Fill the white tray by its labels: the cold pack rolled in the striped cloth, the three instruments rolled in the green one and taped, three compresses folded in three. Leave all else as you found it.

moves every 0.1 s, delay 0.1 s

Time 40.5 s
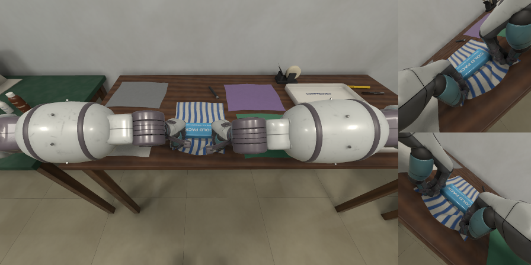C549 R517627345500600508478492597000t521548653i530563655m506562655e637554298 L477628345500600503480502402000t522443649i531431654m506436651e359562292 E500549

R501504502 L500500501
R501502502t501508497i499495498m500498499 L500499501
R501500502500500500500t502519493i499487495m500494497 L500496501e499494501
R500496502t504529488i498480492m501490495 L500493501
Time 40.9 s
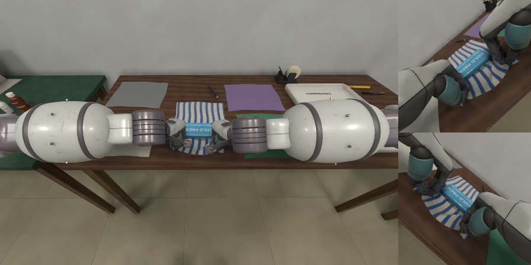C549 R518627345500600508478492597000t521550654i530564655m506561655e637553298 L477628345500600503480502402000t522443649i531431654m506436651e359562292 E500549

R500492501t504530486i498478490m501490494 L500491501
R500489500t504529487i496480491m501491495 L500491501
R501489501 L499490501
R501490501 L499490501
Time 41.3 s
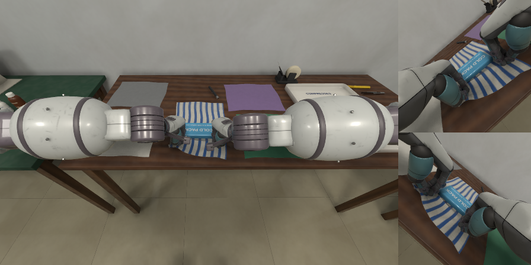C549 R518624345499600508478492597000t520554653i533561654m507560654e637552297 L477625345500600502480502402000t522443649i531431654m506437651e358560292 E500549

R500492501t501497500i498503500m499505500 L500492501
R500494501i499504500 L500495501t499508504i499501501m500497504
R500496501t500497500m498505501 L500497500t499506504i499502501m500498504
Rt501502499i500498499m499501501 Li499504500m500499503
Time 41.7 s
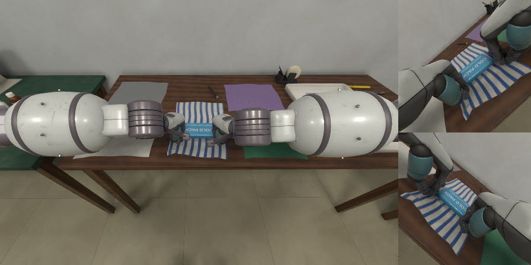C549 R518621346499600508478492597000t520552652i531565655m506564654e637550297 L477621345500600502480502402000t522446651i530431655m506436653e358558292 E500549

Rt501502499i500498499 Lt500498500i500505499m500501500
Lt502485494i499512495m500506497
Lt502482493i499513495m500506497
Lt502489496i500508497m500503499
Rm501499499 Lt501498499i501503499m501500500
Ri500499500m500500499 Lt501499499i501502499m500499500
R500500499t501498500i500502500m500502499 Lt500503500i500499500m500497501
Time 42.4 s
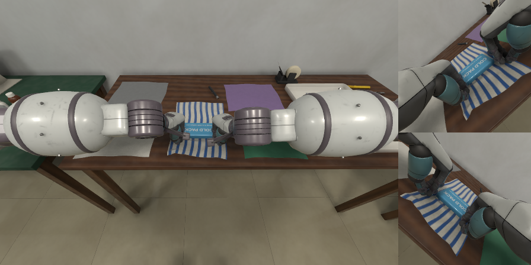C549 R518620346499600508478492597000t520552652i531565654m505564655e637550297 L477621345500600502480502402000t521447652i530434655m506437654e358558292 E500549

R500501498t501494501i500505501m500505500 L499501501t500505500i500497500m500495500
R500501498t501490501i501509501m501509501 L498501501t500509501i500493501m500491501
R500502498t501495501i500505501m501504501 L498502501t500506501i500496501m500495501
R500502498t500495500i499505499m500505500 Lt500506500i500494500m500494500
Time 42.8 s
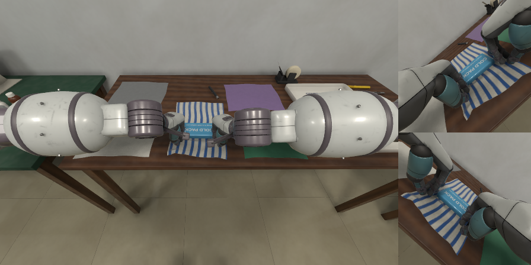C549 R518621345499600508478492597002t520547653i531570655m505569654e637550297 L477621345500600502480502402000t521452652i530431655m506432654e358558292 E500549

R501502498i499502499 L499502500t500503500i500498500m500497500
R501502498499500500500t501495500i499504499m500505499 L499502500t501505500i499495499m500494500
R500502498t501498500i499502500m500502500 L499503500t501502501i499499500m500498501
R500502499499500500500t501496500i499504500m500505500 L500503500t501504501i500496500m500495500
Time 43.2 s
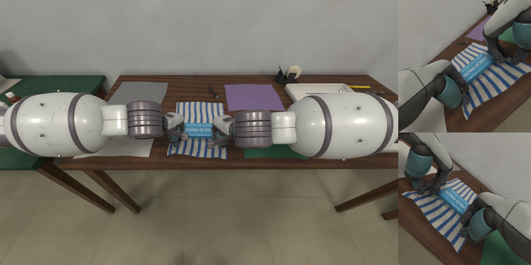C549 R518621344499600508478492597012t521541653i530574654m506574654e638551297 L476622345500600502480502402012t521458653i530426655m506426654e358558292 E500549

R500503499 L500503500t500502500m500498500
R500503499499500500500t500494500i500506500m500506500 L500502500t500505500i500494500m500494500
R500503498t500497500i500503500m500503500 L499503500501500500500t500501500i500499500m500499500
R500503498499500500500t500495500i500505500m500505500 L499503500t500504500i500497500m500496500
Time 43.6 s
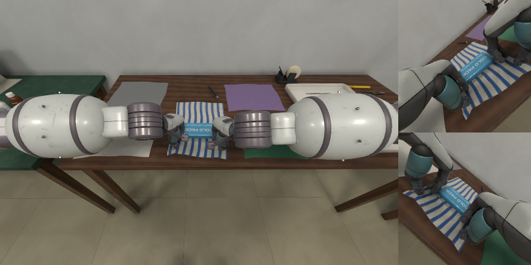C549 R518622344499600507478493597020t521538653i529578654m506578654e638551297 L476623345500600502480502402019t521461653i530422655m506422655e358559292 E500549

R500504499i500503500m500503500 L500503499t500502500i500499500m500499500
R500504500499500500500t500494500i500506500m500505500 L500503500t500505500i500495500m500495500
R500504500t500497500i500503500m500502500 L500504500t500501500i500498500m500499500
R500503499499500499500t500495500i500505500m500505500 L500504500t500504500i500496500m500496500
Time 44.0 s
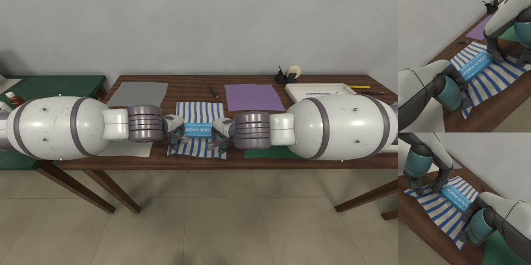C549 R518624343499600506478494597031t521532653i530584654m506584654e638552297 L476624345500600503480503402027t521466653i530419655m506418655e358560291 E500549

R500503499i500502500m500503500 L500503500t500502500i500499500m500499500
R500502500499500500500t500494500i500505500m500506500 L500502500t500505500i500496500m500495500
Rt500493500i500506500m500506500 Lt500506500i500494500m500494500
hold
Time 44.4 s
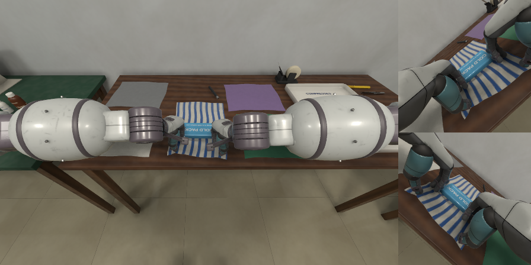C549 R518625343500600504478496598041t521527653i530588654m506589654e637552297 L476626345500600503480503402034t521469653i530415655m506415655e358561291 E500549

Rm500503500 L500500500
hold
hold
R500503500500500499500 L500503500
R500505500 L500505500499500500500
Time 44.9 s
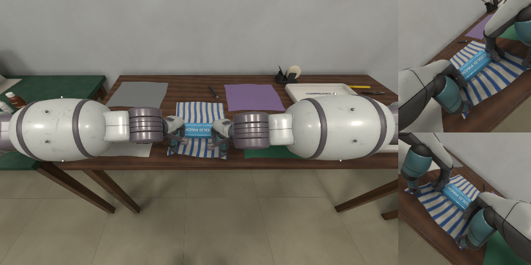C549 R518625343500600504478496598052t521522653i530594654m505594654e637552297 L476626345500600503480503402044t521474653i530410655m506410655e358561291 E500549

R500507500500500499500 L499506500
R500506500500500499500 L499507501498500500500
R500506500499500498500 L500509501
R500506501 L500509501i499498500
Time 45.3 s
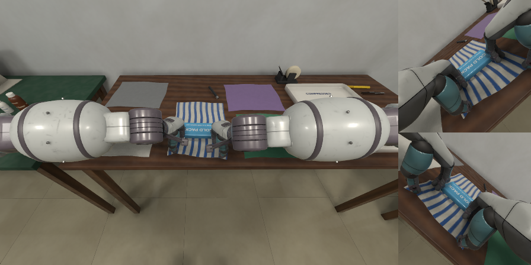C549 R518627343501600504478496598052t521522653i530594654m505594654e636553298 L476627345500600503480503402043t521474653i530411655m506410655e357561291 E500549

R500506501t500499501 Lt501500500
Rt501500501
Rt501499501
Li500499500
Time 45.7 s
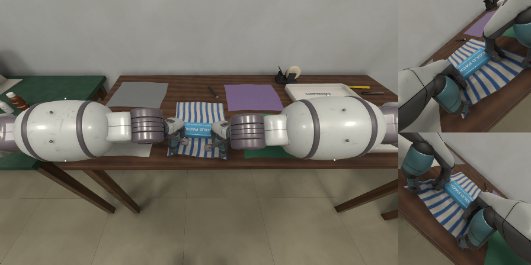C549 R518628343503600503478498598051t521522653i530594654m505594654e636553299 L476628346500600501480501402044t520474653i529410655m506410655e358562292 E500549

Rt501501500i500499500m500499500 Lt501499500i501501500m500502500
R500506502t501504500i500497500 L500505502t501497500i501502500
Rt501513498i500492499m500496499 L500505503500500500500t502490499i500507499m500504499
R500506503t502523496i500486498m500493499 Lt503480496i500513497m500506498
R500505504t503530493i500483496m501490498 L500505503t503471492i500518495m500509497
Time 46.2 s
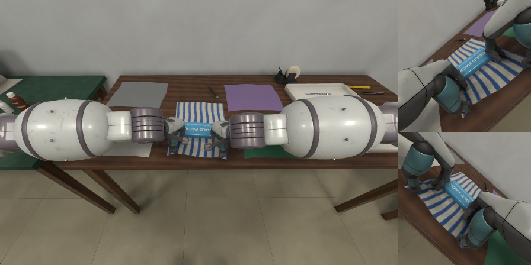C549 R518628343503600502478499598044t521526653i530589654m506592654e635553300 L476628346500600500480500402037t521470653i530414654m506412654e358562292 E500549

Rt503525494i500485497m501490498 L500505503t503475493i500515497m500509498
R499504502t501515496i500487497m500491498 L501503503i500509498m500507499
R499502501t500503500i500493499m500494500 Lt500496500i500504500m500505500
R500502501t499497503i500498501 L500502501t500499501i500503500
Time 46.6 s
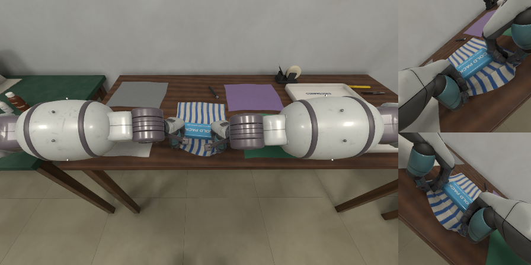C549 R518628344503600503478497598002t524555646i530573651m506580652e635554299 L476629347500600501480501402003t523448647i530428651m506422652e358562292 E500549

R500502502t499492504i500501502 L500502502t499502502i500501501m500502501
R500502502t498481506i500511504m500504503 Lt499504502i500500501m500502501
R500502502i500514504 L500503502t499506502i500498501
R500503502i500512504m500501502 L500503502t499506502e501497502
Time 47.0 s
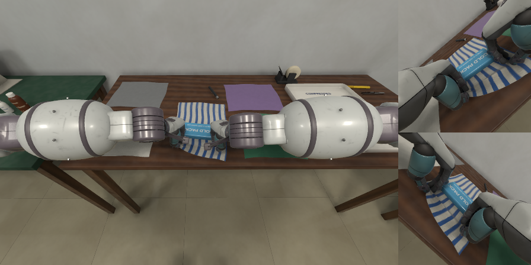C549 R518628345502600504478497598007t523548650i530573652m506579653e635554299 L476629347500600501480501402003t523449649i530429652m506424653e358562292 E500549

R500504503t499489503i500509503 L501503502t499506502i500497501m500499501
R500505503t499494502i500504501m500498500 L501503502t499508503i500494502m500498502
R500505503t500500501i500499499 L501503502t499505502i500495502
R500506503t500509498i500493498m500496498 L500503502t500498500i500501500m500501500
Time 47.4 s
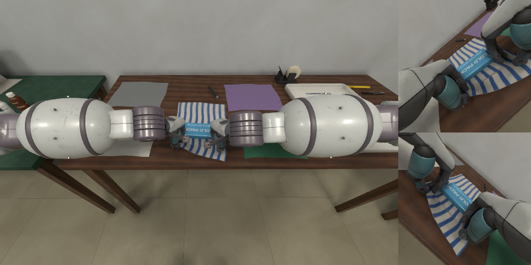C549 R517627346502600504478497598020t522539653i530579655m506579655e635553300 L476628348500600501480501402008t522454651i530426653m506425653e359561293 E500549

Rt501515496i500489497m500495498 L500504502t501490497i500506498m500503499
Lt501491498
Rt501509498i500496499 Lt500495499i500502500m500501500
Rt500501500i500500501 Lt500500501i500500501
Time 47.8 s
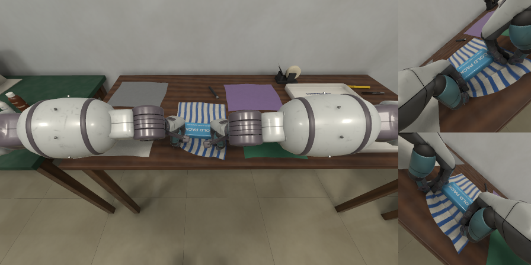C549 R517628346503600503478498598001t522551650i530569652m506575653e635553300 L476628348500600501480501402001t522450650i530429652m506427653e359561293 E500549

Rt500497501i500502501 Lt500502501i500499501m500499501
Rt500495502i500503502m500500501 Lt499503501i500498501
Rt500494502i500504501 Lt499504501
Ri500504502
Rt499496501i500503501 Lt500501501i500499501m500500501
R500503500t499497501 Lt500499500i500501500m500501500
Rt500504499i500498499m500498499 L500503500t501491497i500505498m500503499
Rt501511497i500493498m500495499 Lt501485494i499510496m500506498
Rt502514495i500491497m500494498 Lt501486495i499509497
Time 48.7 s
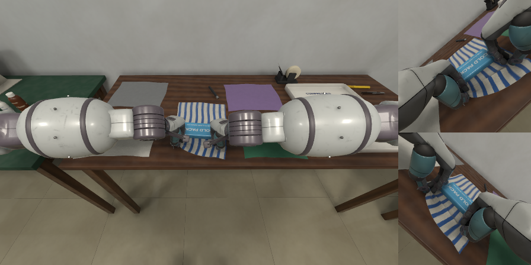C549 R517628347502600504478497598003t522549651i529570653m506574654e635553300 L476628348500600501480501402001t522450651i530430653m506428653e359561293 E500549

Rt502513495i500491497m500495498 Lt502486495i500510497
Rt502516494i500488496m500495498 Lt503481492i500513495m501504498
Rt502516493i499488495 Lt503480492i500514495
R500502500t503516493i499487495m500496499 Lt503479491i499515494m500504498
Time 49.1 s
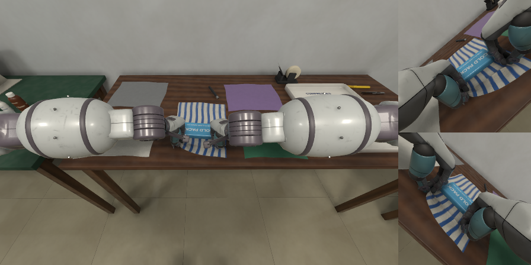C549 R517628347503600504478497598000t522555649i530567652m506568651e635553300 L476628348500600501480501402000t522449651i530430653m506432652e359561293 E500549

Rt503517493i499486494 L500502500
hold
Rm500497499 Lm501504499
Ri500485494
hold
Li500516494
R500501500t503517492m500497499 L500501501t503479491m500504498
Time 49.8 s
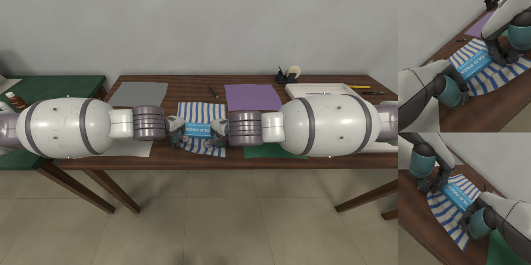C549 R517628347503600504478497598000t521556649i531567653m506565651e635553300 L476628348500600501480501402000t522448651i530430653m506433652e359561292 E500549

R500499500i498485494 L500499501
R500495501 L501495501
R500492501 L501491501
R500490501t504517493e500492501 L501489501
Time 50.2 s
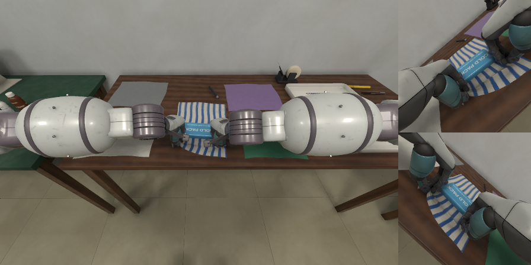C549 R517626347503600503478497598000t521557649i530568653m506564651e635553299 L476627348500600501480501402000t522448651i531430653m506433652e359560292 E500549

R500490501i499484493e500491501 L500490501
R500491501t501490504i500503501m500505503 L500492501
R500493501t501493503i500499501m500502503 L500494501
Rt501496503i501498501m500500503 L500497500
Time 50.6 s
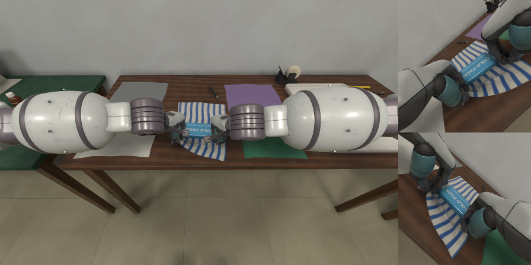C549 R518623347503600503478497598000t521554651i529569654m506566652e635550300 L477623349500600501480501402000t522448651i531430653m506433652e359559293 E500549

Ri500496500 L500498500
Rt501503499i500497499m500499500
Rt502516494i499489495m501495497
Rt503526489i499482492m501491495
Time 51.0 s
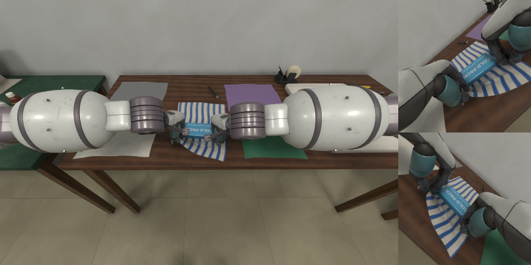C549 R517622347503600503478497598000t521551653i530567654m506565654e635549300 L476623349500600501480501402000t522448651i531430653m506433652e359558293 E500549

Rt502517494i500487496m500494498
Rt502509497i501492498m500498500
Rt501507497i501494498m499500500
R499500499t501502499i500497499m500502500
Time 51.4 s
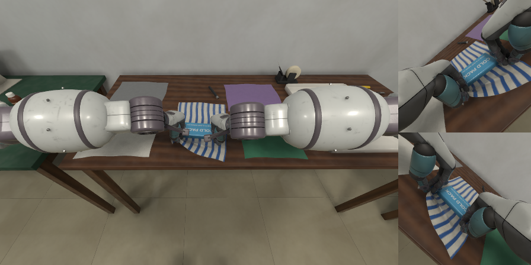C549 R517622347503600503478497598000t521553652i531566655m506562654e635549300 L476623349500600501480501402000t522448651i531430653m506433652e359558293 E500549

R499500498t500494500i500504500m500506501
R499500497t500492501i500506501m500506501
R499501497m500506501
R498501496i500504500
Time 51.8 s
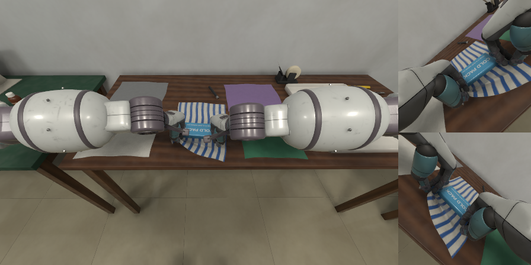C549 R517622346503600503478497598001t521547653i531570655m506568654e635550300 L476623349500600501480501402000t522448651i531430653m506433652e359558293 E500549

R498501496t500496500i500503499m500504500
R498501496
R498501497t500497500i499503500m500504500
R498501497m500502500
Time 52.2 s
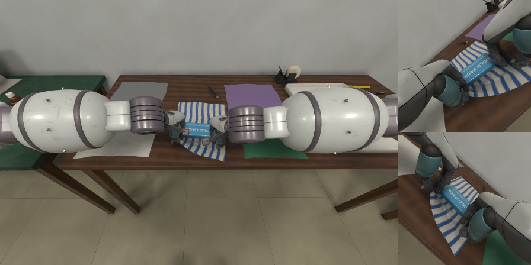C549 R516623345503600503478497598010t521543653i531573654m506572654e634550300 L476623349500600501480501402000t522448651i531430653m506433652e359558293 E500549

R499502497501500501500t501497500i499503500m500504500
R499502497i500503500
R499503497501500501500t500496500i500503500m500504500
R498503497501500501500t500498500
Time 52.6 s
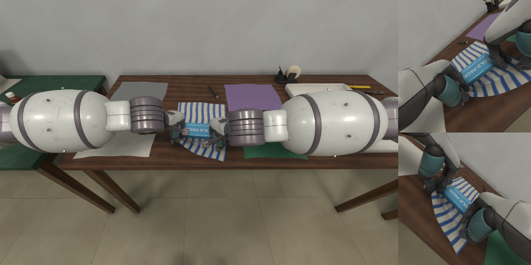C549 R516623344502600504478496598015t521540653i530576654m506576654e634551300 L476623349500600501480501402000t522448651i531430653m506433652e359558293 E500549

R498504497t500496500i500503500m500504500
R499503497t500498500m500502500
R499503498500500501500t500496500i500503500m500503500
Rt500494500i500506500m500506500
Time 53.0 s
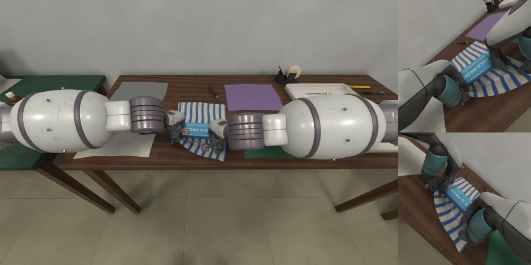C549 R515625342501600505478495597022t521537653i530579655m506580654e634553300 L476623349500600501480501402000t522448651i531430653m506433652e359558293 E500549

R500501499t500491500i500509500m500509500
Rt500489500i500511500m500511500
hold
Rt500496500m500506500
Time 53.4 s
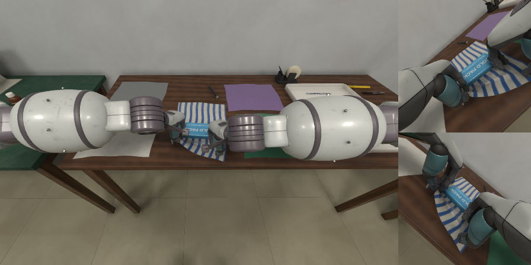C549 R515625342500600505478495597039t521528653i530588655m505588654e634553300 L476623349500600501480501402000t522448651i531430653m506433652e359558293 E500549

Rm500504500
hold
R500502501
R500505500500500501500m501502501
R500507500
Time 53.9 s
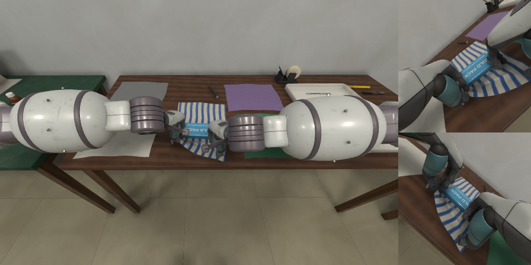C549 R515625342500600505478495597048t521524653i530592655m505593654e634553300 L476623349500600501480501402000t522448651i531430653m506433652e359558293 E500549

R500508500
R500510500498500501500
R500512500
R500513500497499501500m500501501
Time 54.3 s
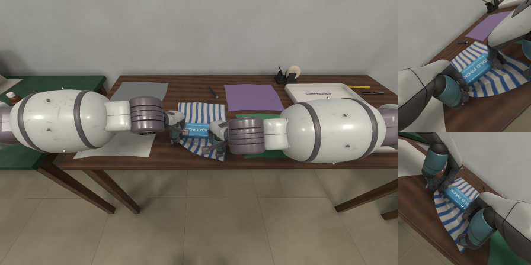C549 R515626343499600508479492597048t521524653i530592655m506593654e635554299 L476623349500600501480501402000t522448651i531430653m506433652e359558293 E500549

hold
hold
R500512501t500501500i500498500m500500501
R499512502t501502500m500501501
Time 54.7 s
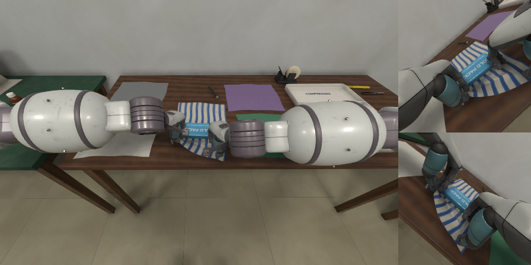C549 R515626343498600509479490597048t521524653i530592655m506592654e635555299 L476623349500600501480501402000t522448651i531430653m506433652e359559293 E500549

R499512503t501512499i500493499m500498500
Rt502517497i500490498m501496499
R500512503t502524495i500485497m501494499
Rt501519495i500487497m501493500
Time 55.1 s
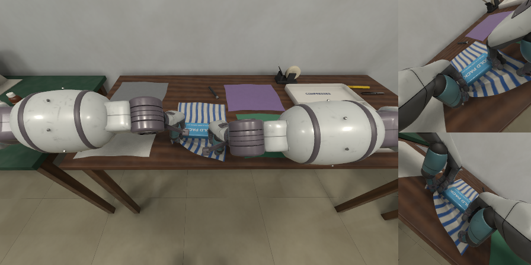C549 R515626344498600510479490597029t522537651i530584653m506589652e635555299 L476623349500600501480501402000t522448651i531430653m506433652e359559293 E500549

R500512502t501514496i500490498m500493500
R500512501t500504499
R500512501t499495502i500501501m500496501
R500513501t498481506i500510504m500504503
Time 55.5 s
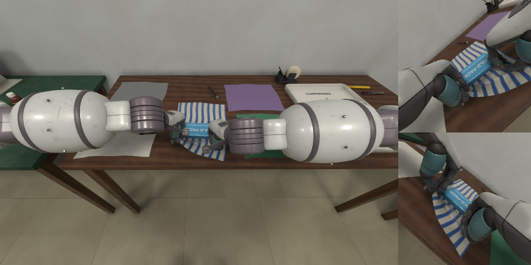C549 R514626345498600510478490597005t523552647i530572651m506583652e635555299 L477623349500600501480501402000t522448651i531430653m506433652e359558293 E500549

R500513501m500501503
R500513501m500500502
Rm500500502
Rm500500502
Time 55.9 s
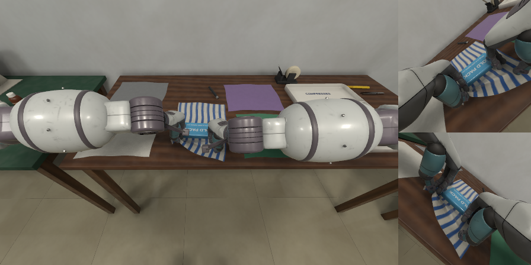C549 R514625346498600510478490597026t521535653i530582655m506582652e635555300 L476622349500600501480501402000t522448651i531430653m506433652e359559294 E500549

Rm500501503
hold
Rm500502503
R501512499
R501509499t500499500i500501500m500503502
R501506498
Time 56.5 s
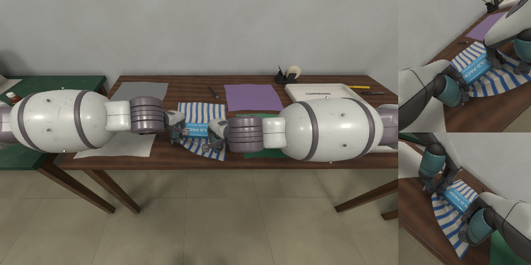C549 R514625345498600509478490597027t521534653i530582655m506582655e635555300 L476623349500600501480501402000t522448651i531430653m506433652e359558293 E500549

R501503498i500501500m501503502
R502501497
R503499496t500499500i500501500m501502500
R503500495498500500500t500496500i500504500m500504499
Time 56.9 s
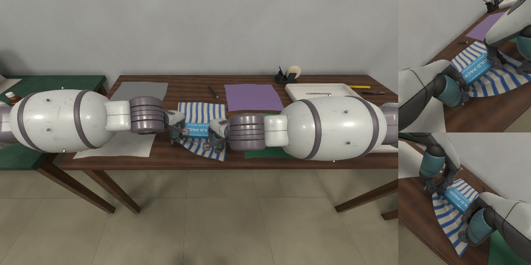C549 R515624344498600507478493597030t521533653i530583655m506585657e635554299 L476623349500600501480501402000t522448651i531430653m506433652e359558293 E500549

R503500495t500499500i500501500m499501499
R504501493499500499500t500496500i500504500m499502499
R504501493t500499500i500501500m500499499e502497498
R503501494500500499500t500495500i500505500m500503499e501497499
